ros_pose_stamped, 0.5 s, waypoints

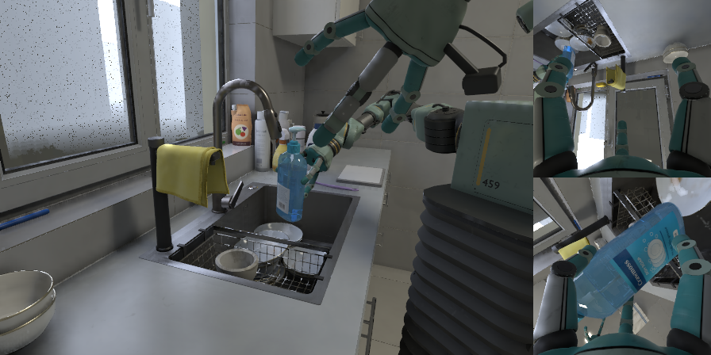R 361 -445 360, 86 19 -48, -44 75 -49, 114, tips 0 -50 153, 71 41 146, -46 42 150. L 560 37 611, 24 -62 -74, 68 65 -33, 142, tips 0 82 147, 71 -42 147, -71 -41 147. Camera 799 369 635, -38 -88 -28, -92 39 2
right_pose: {position: {x: 0.3608, y: -0.4454, z: 0.3596}, orientation: {x: -0.338, y: 0.790, z: -0.098, w: 0.503}}
right_gripper: {position: 0.1139}
right_thumb: {thumb_x: 0.0000, thumb_y: -0.0503, thumb_z: 0.1530}
right_index: {index_x: 0.0708, index_y: 0.0406, index_z: 0.1464}
right_middle: {middle_x: -0.0464, middle_y: 0.0423, middle_z: 0.1504}
left_pose: {position: {x: 0.5602, y: 0.0370, z: 0.6115}, orientation: {x: 0.314, y: 0.880, z: -0.272, w: 0.231}}
left_gripper: {position: 0.1421}
left_thumb: {thumb_x: 0.0000, thumb_y: 0.0818, thumb_z: 0.1468}
left_index: {index_x: 0.0712, index_y: -0.0415, index_z: 0.1466}
left_middle: {middle_x: -0.0706, middle_y: -0.0407, middle_z: 0.1466}

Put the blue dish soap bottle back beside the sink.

right_pose: {position: {x: 0.3208, y: -0.5546, z: 0.3467}, orientation: {x: -0.179, y: 0.824, z: -0.202, w: 0.499}}
right_gripper: {position: 0.0992}
right_thumb: {thumb_x: 0.0000, thumb_y: -0.0329, thumb_z: 0.1517}
right_index: {index_x: 0.0709, index_y: 0.0406, index_z: 0.1471}
right_middle: {middle_x: -0.0330, middle_y: 0.0173, middle_z: 0.1514}
left_pose: {position: {x: 0.5601, y: 0.0372, z: 0.6116}, orientation: {x: 0.314, y: 0.880, z: -0.272, w: 0.231}}
left_thumb: {thumb_x: 0.0000, thumb_y: 0.0817, thumb_z: 0.1468}
left_index: {index_x: 0.0713, index_y: -0.0415, index_z: 0.1465}
left_middle: {middle_x: -0.0707, middle_y: -0.0406, middle_z: 0.1465}
